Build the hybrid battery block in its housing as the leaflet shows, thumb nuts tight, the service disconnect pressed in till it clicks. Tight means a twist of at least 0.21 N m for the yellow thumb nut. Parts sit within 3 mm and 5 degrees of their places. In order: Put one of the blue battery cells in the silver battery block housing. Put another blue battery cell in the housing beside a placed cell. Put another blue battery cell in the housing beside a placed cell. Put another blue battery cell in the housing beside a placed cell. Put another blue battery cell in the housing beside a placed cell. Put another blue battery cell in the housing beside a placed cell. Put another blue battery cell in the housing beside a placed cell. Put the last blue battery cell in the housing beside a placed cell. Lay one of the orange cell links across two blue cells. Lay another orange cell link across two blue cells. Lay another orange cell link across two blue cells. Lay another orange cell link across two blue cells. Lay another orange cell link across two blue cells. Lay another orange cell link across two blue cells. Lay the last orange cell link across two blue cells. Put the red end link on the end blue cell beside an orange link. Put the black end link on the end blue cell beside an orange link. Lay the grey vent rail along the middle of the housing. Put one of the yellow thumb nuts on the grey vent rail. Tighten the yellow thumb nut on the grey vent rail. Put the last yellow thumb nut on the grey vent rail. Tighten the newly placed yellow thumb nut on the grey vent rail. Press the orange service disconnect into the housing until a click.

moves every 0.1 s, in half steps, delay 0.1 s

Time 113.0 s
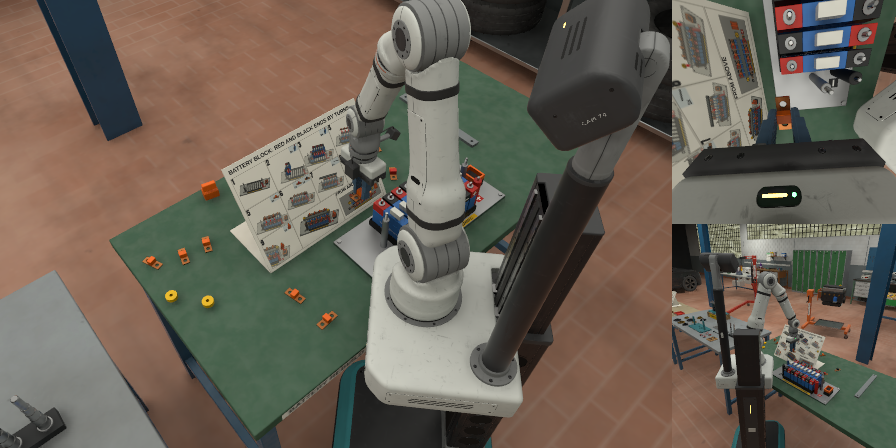C550 R523741480499600500564500423019e538604431

R579534537
R546534524
R518528511500498498500
R507520505
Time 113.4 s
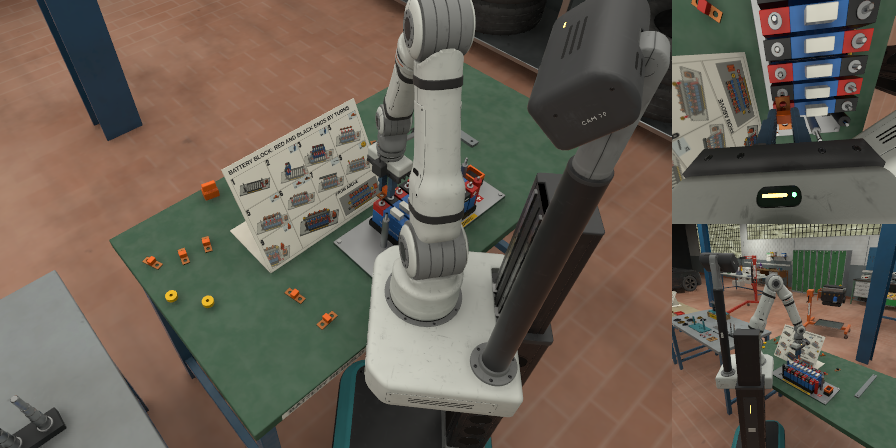C550 R534747485500600500565500424019e541607438

R502510500
hold
hold
hold
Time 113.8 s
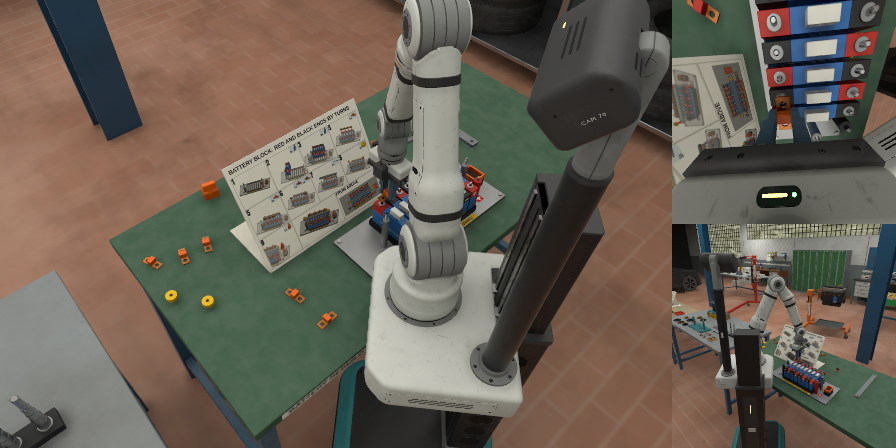C550 R534749485500600500565500424019e541608442

R498500502
R498504502
R497508505
R498512502
R498512502
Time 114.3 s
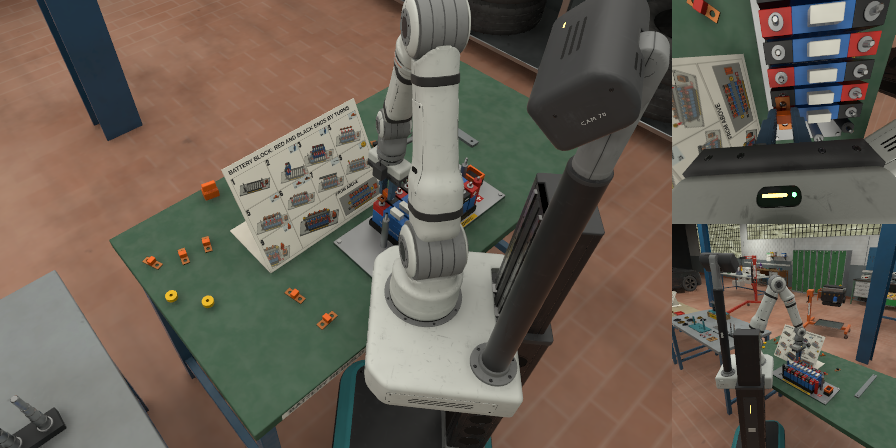C550 R534750486500600500565500424019e541608443

R500512500
R500512500
R500512500
R500512500
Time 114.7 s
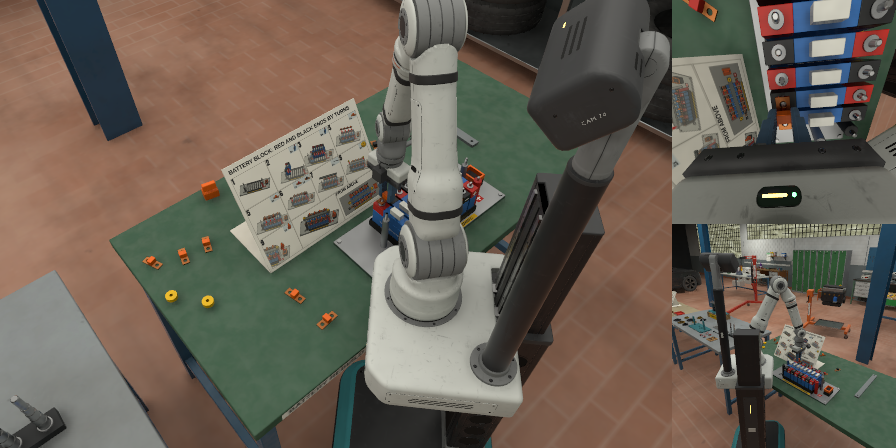C550 R534753486500600500565500424019e540610446

R500510500
hold
R500504500
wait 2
R500502500500500500514
R500502500500500500509
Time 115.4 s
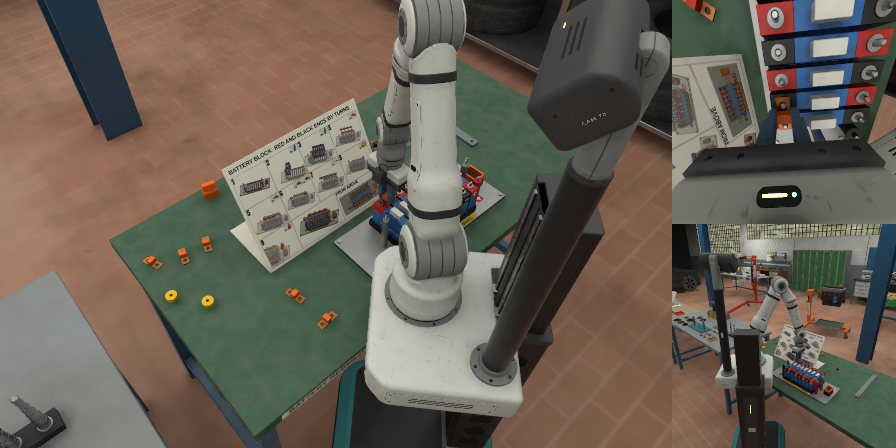C550 R534754486500600500565500424019e540610447

hold
hold
hold
hold
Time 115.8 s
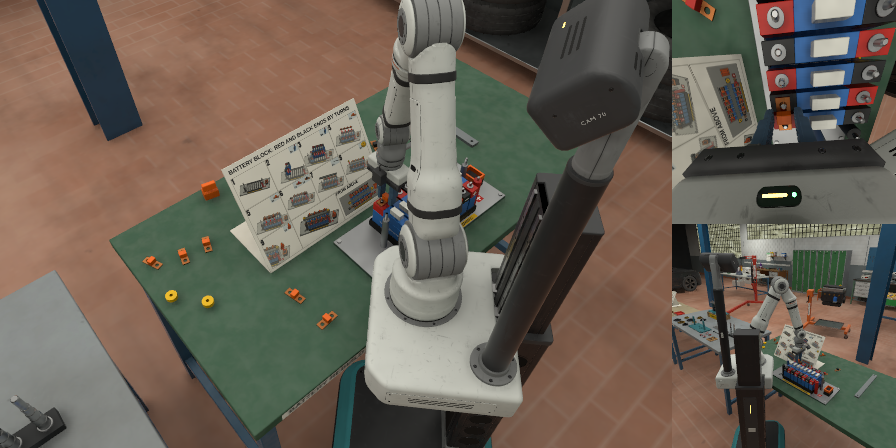C550 R534754486500600500565500424028e540611447

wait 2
R500484500
R498468500
R493444497500498500500
R485430495500492500500
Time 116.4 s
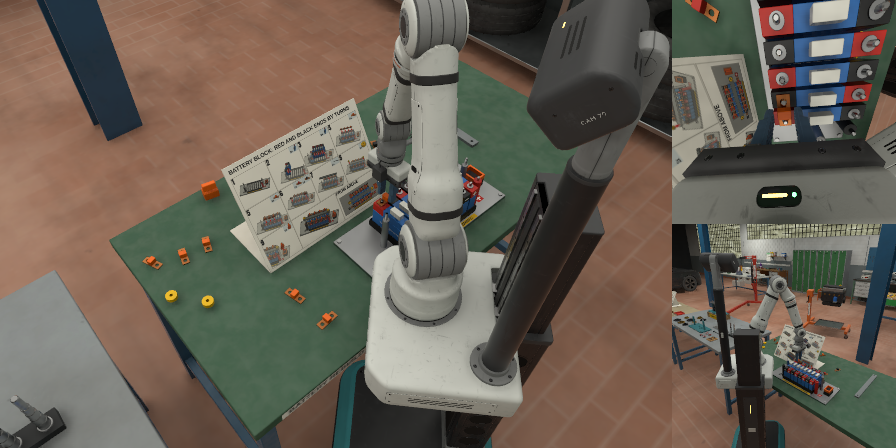C550 R534750486500600500565500424028e540609444

R463432487500480500500
R438444476500468500508
R412460467500454500500
R394468460500446500500
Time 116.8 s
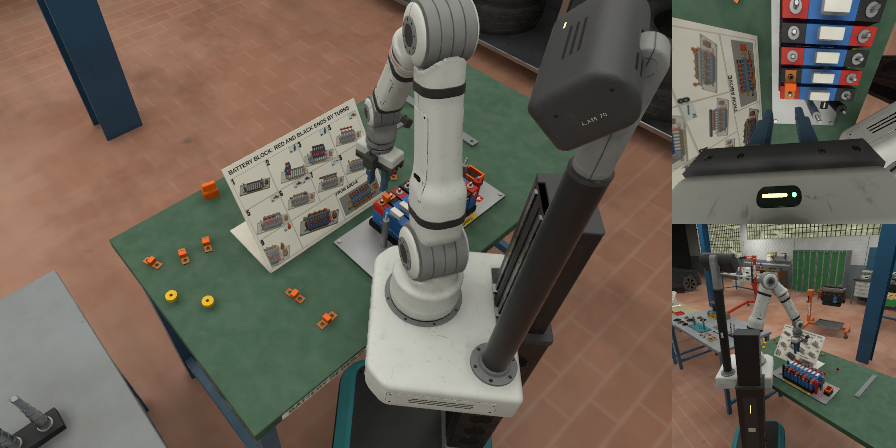C550 R525737482500600500576500436035e540604430

R381478455498442500500
R372482452498442502500
R365490449498442502500
R363492448498444502500
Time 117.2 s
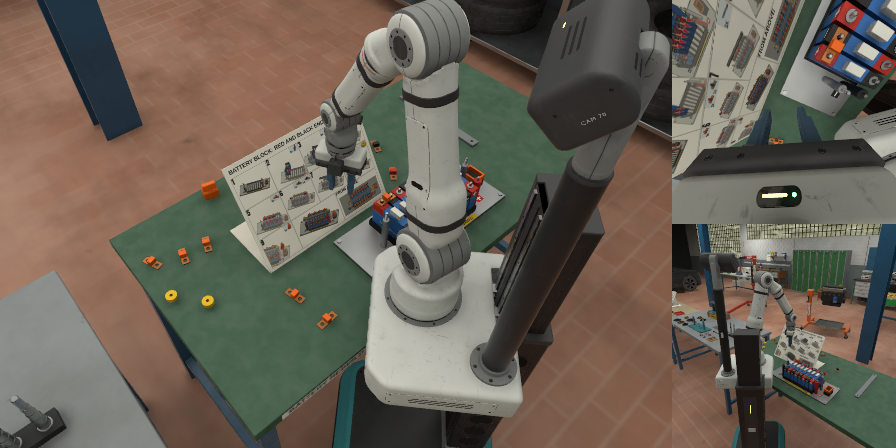C550 R500732473501600500595500470036e535603423

R363496448498448500500
R363498450498454502500
R363502448498458502500
R363504448498460502500
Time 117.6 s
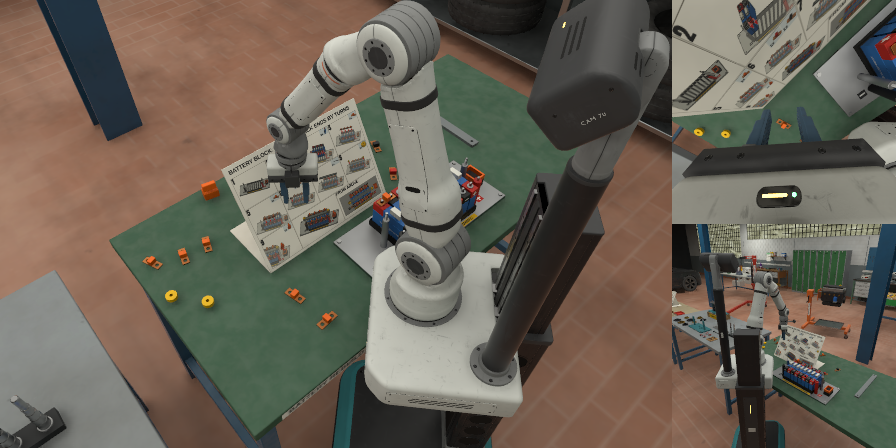C550 R473731463501600500600499504036e524605422

R361508448498464500500
R362512452500468502500
R361520456500472502500
R358526465498476502500
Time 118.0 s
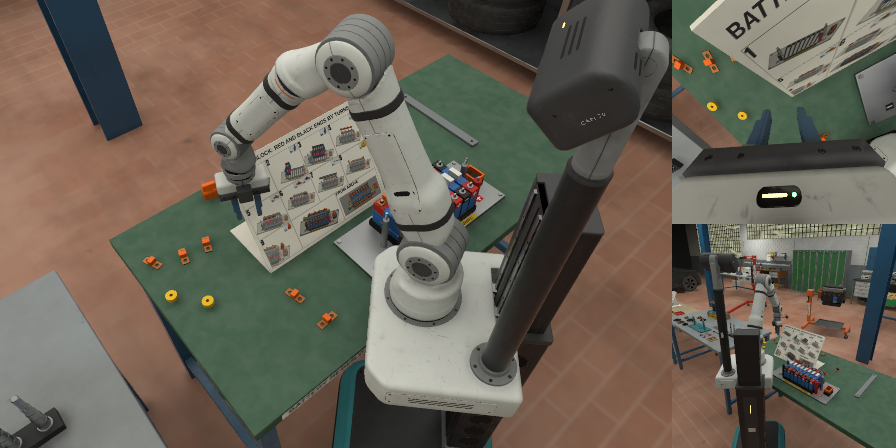C550 R446733453501600501596499528036e509610423

R356536486498480500500
R358546506498484502500
R369564526498488502500
R382580540500492502500
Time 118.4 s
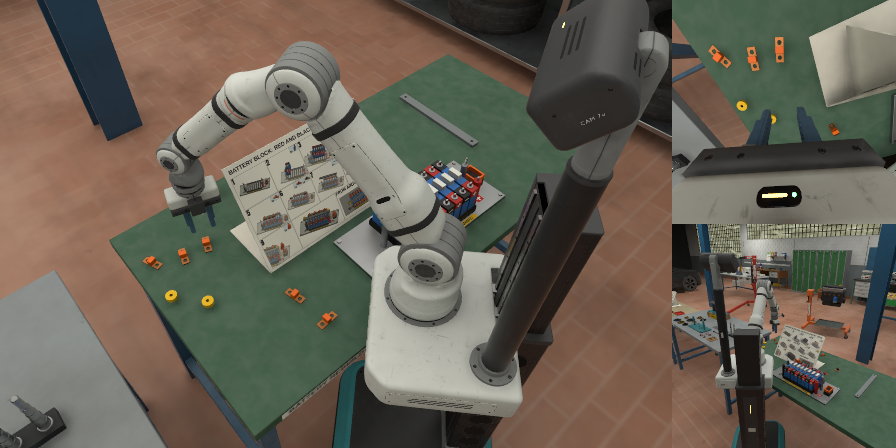C550 R418740450501600500591499541036e489622424

R405600546
R427610541500498502500
R456598527
R477578517
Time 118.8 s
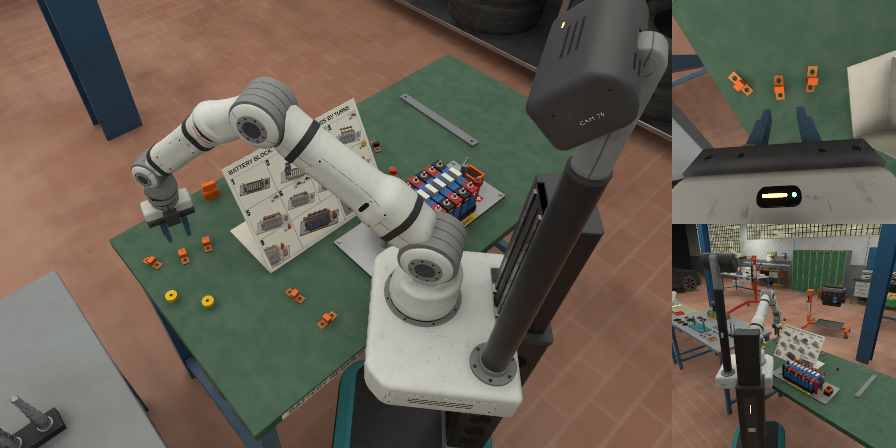C550 R400759458501600500590499544036e471642431

R491556508
R499542504
R498522502
hold
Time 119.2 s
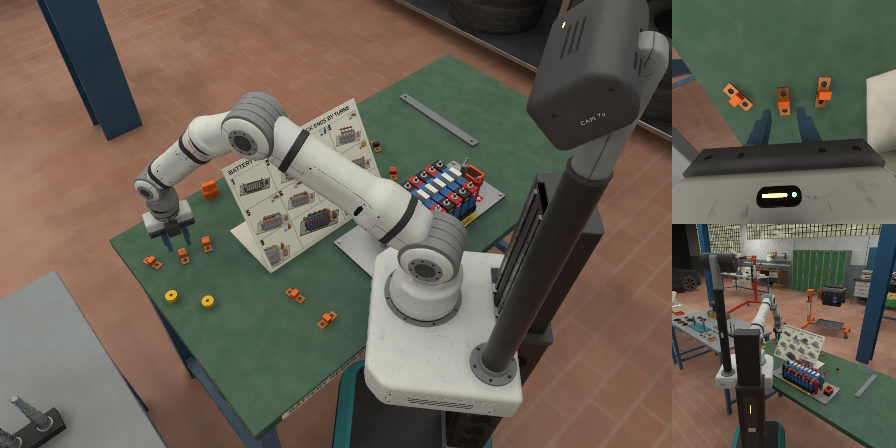C550 R398770459500600500590500544036e465651434

hold
hold
R500514500
R500530502
R500542502
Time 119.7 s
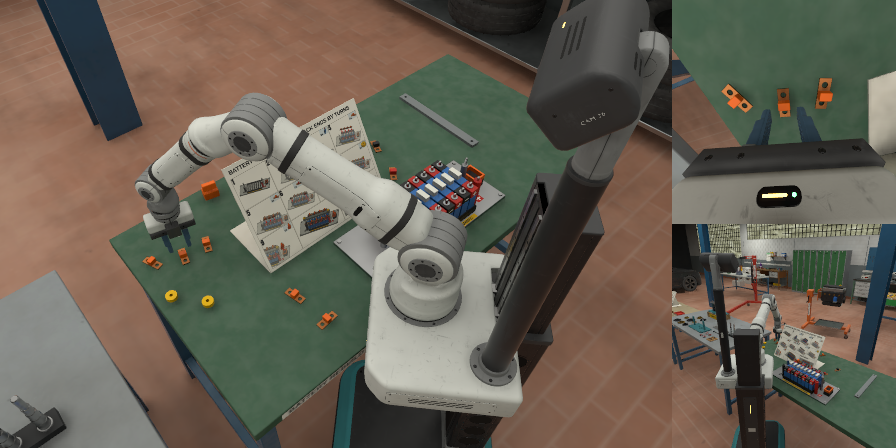C550 R398772459500600500590500544036e464654434

R500542500
R502534500
R502522500
hold
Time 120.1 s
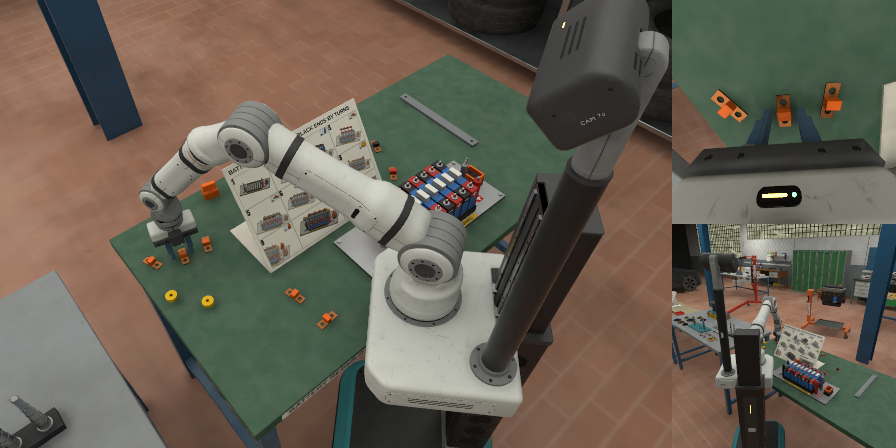C550 R398779460500600500590500544036e462657435

hold
R500500498500500500474
hold
R500500500
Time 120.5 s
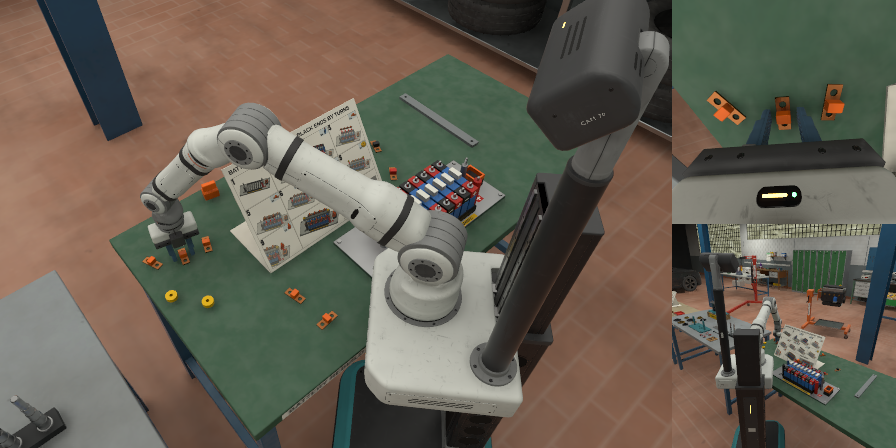C550 R398780460500600500590500544036e462658435

hold
hold
hold
hold
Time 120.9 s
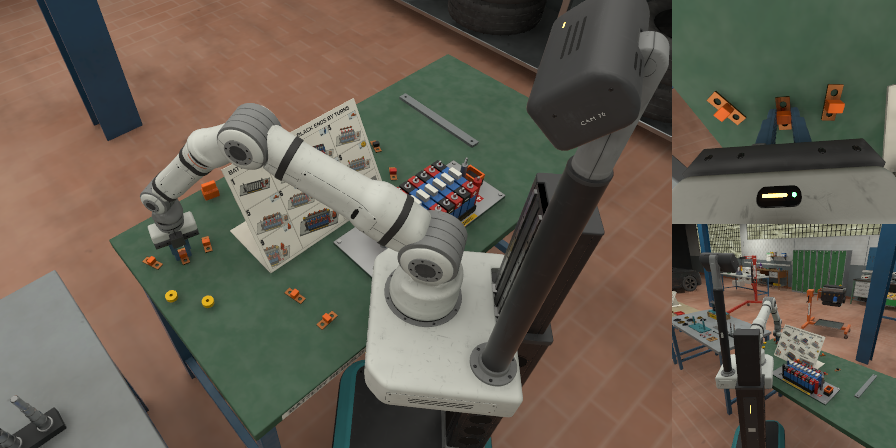C550 R398780460500600500590500544019e462658435

hold
R502484500
R502466500
R505434495
R512408489500496500500
R530386476500488500500
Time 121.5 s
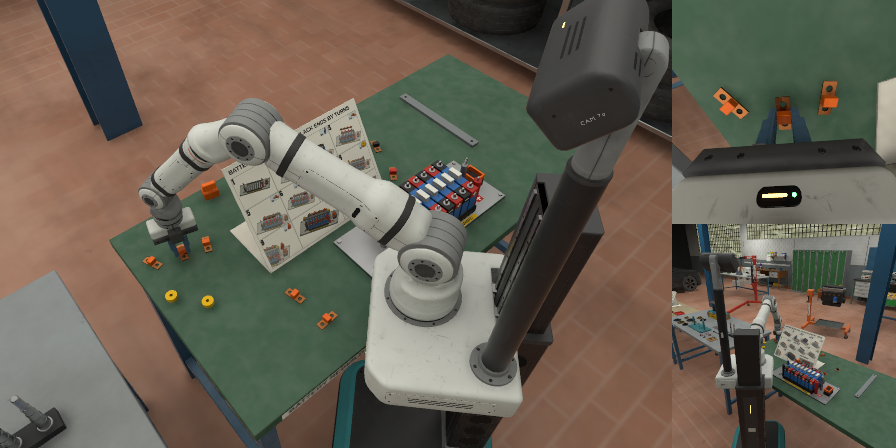C550 R399771459500600500590500544019e466650433

R551384461500478500500
R575396446500470500500
R594412438500464498500
R615432442500460498500
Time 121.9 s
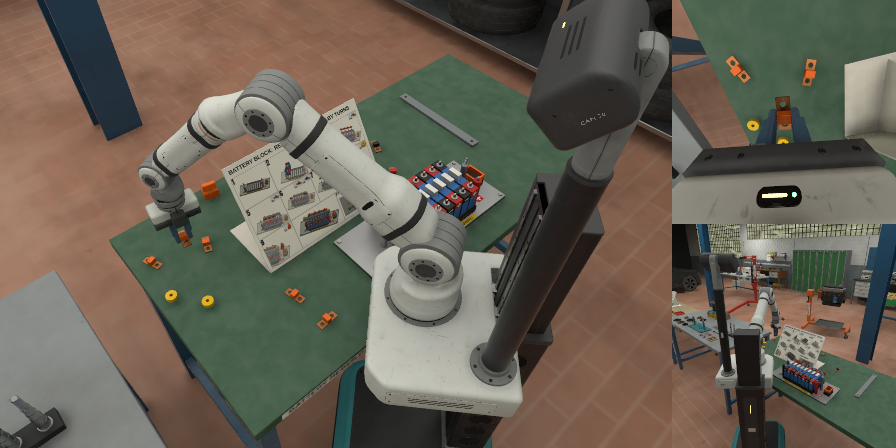C550 R407752452499600500583500555019e476634428

R628446456500456498500
R640460478500454498500
R643470502500454498500
R644480528500454498500
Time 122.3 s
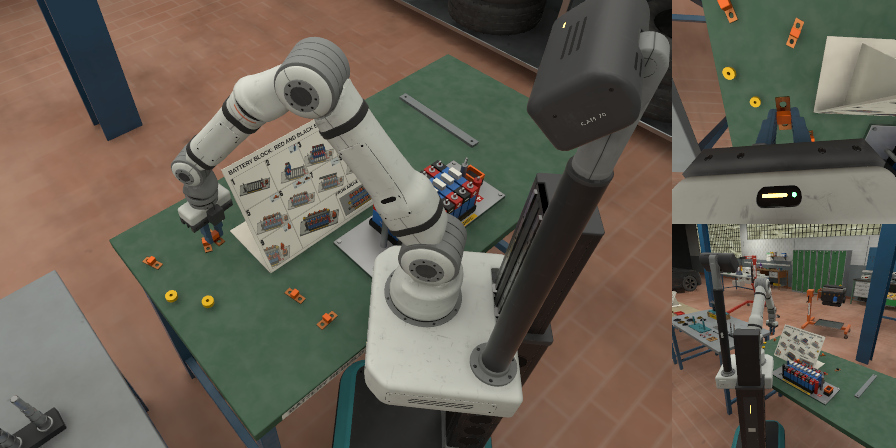C550 R432740443499600501564500577019e495616421

R640488549500452498500
R639494562500452498500
R636498567500452498500
R636500569502452498500
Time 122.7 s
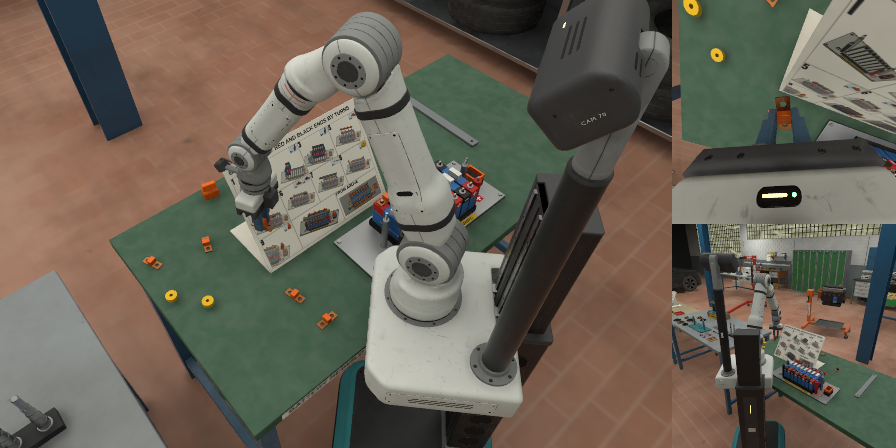C550 R460737452499600500536500593019e513608422

R634502569502452500500
R634504569502452500500
R634506569502450498500
R634508569502450498500
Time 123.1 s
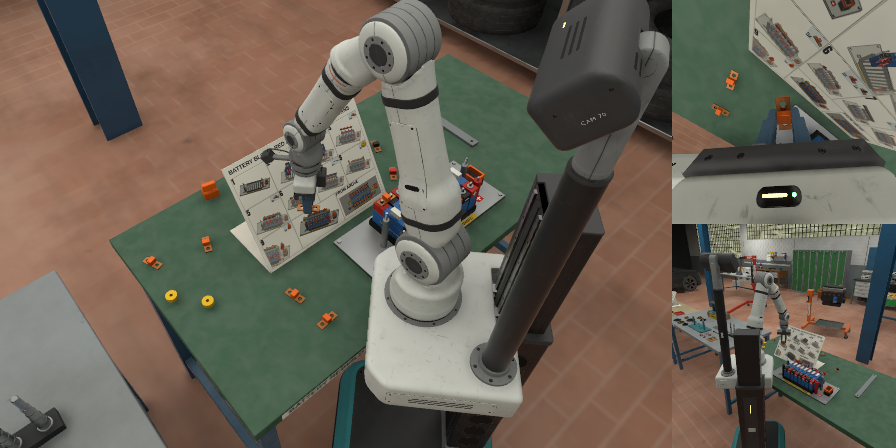C550 R487737465499600500503500600019e526605425

R634510569502452498500
R634510569502452498500
R635512571502452498500
R632516569502452498500
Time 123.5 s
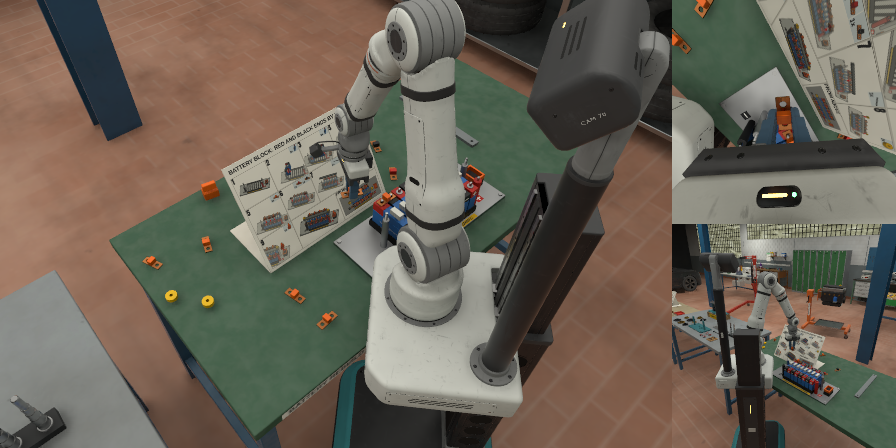C550 R514739478499600500470500595019e536604429

R626520567502456498500
R607522556502462498500
R587524546502470498500
R557528529502480498500
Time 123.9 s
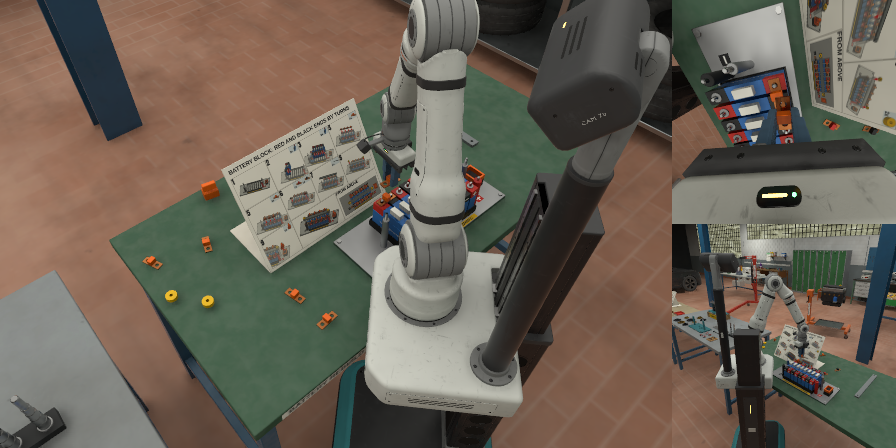C550 R538742491499600500443500582019e543607439

R532530518500488500500
R514526507500494500500
R505518503
R500508502
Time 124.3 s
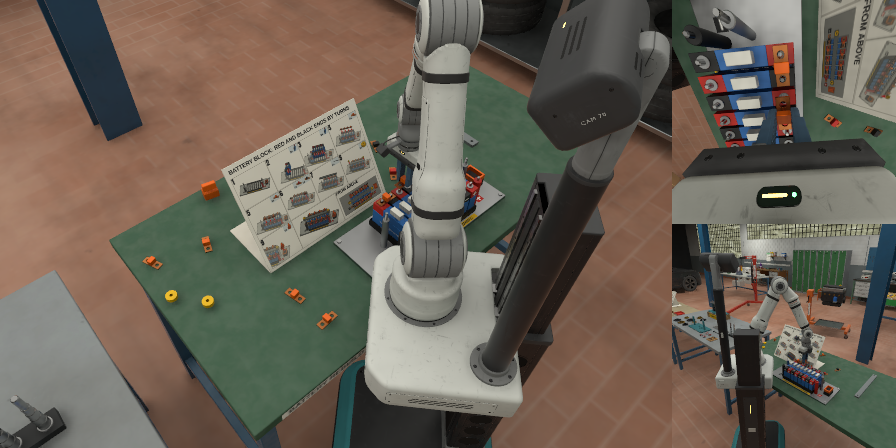C550 R546748495500600500435500576019e547610446

hold
hold
hold
R500500500
R500504500502498498500
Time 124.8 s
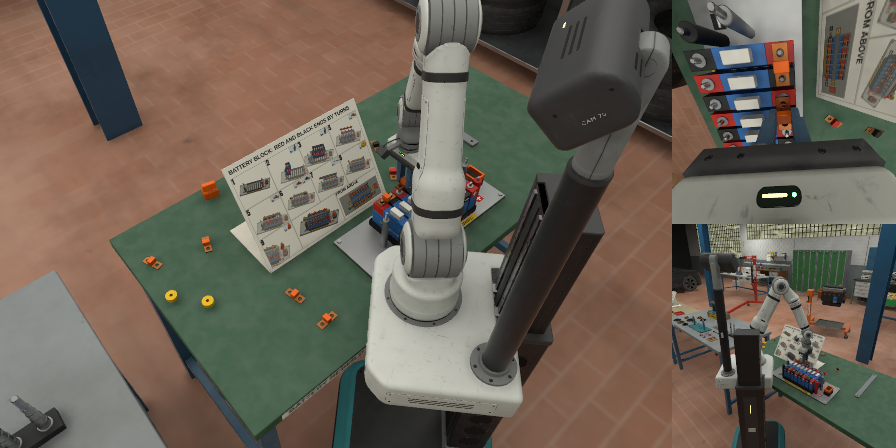C550 R546749495500600500435500576019e547610448

R500508502
R498510502502498498500
R500512502
R500512500
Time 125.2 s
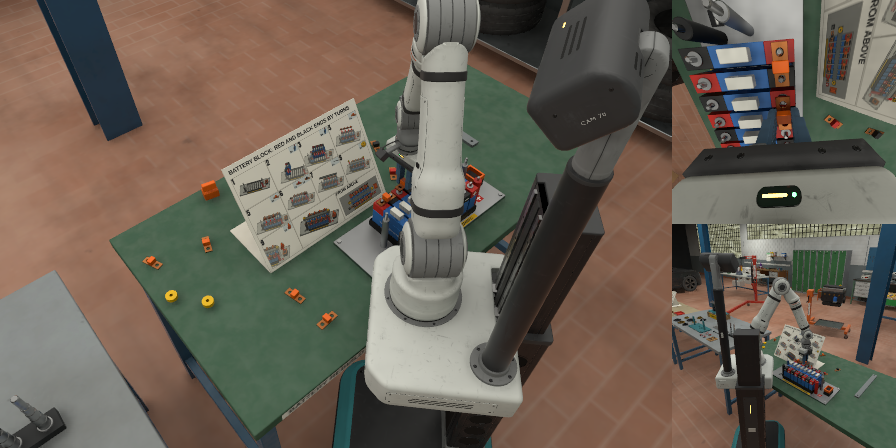C550 R546751496501600501434500575019e546611449

R500512498
R500512500
R500512500
R500508500
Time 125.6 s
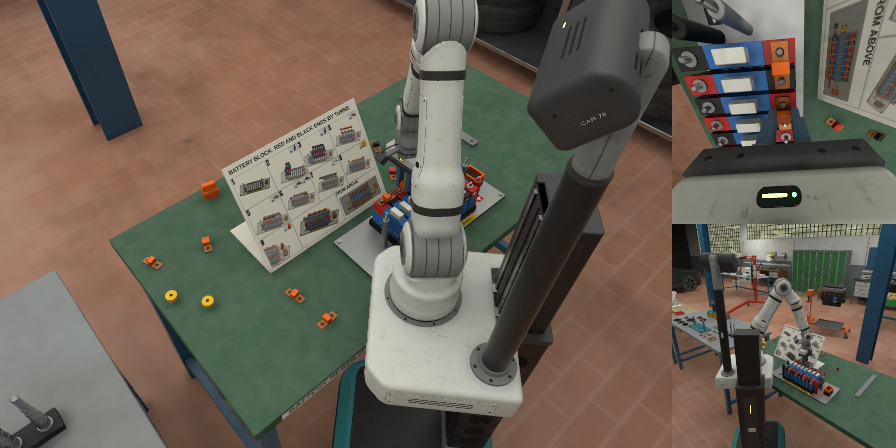C550 R546754496501600501434500575019e546613452

R500504500
hold
hold
R500500500
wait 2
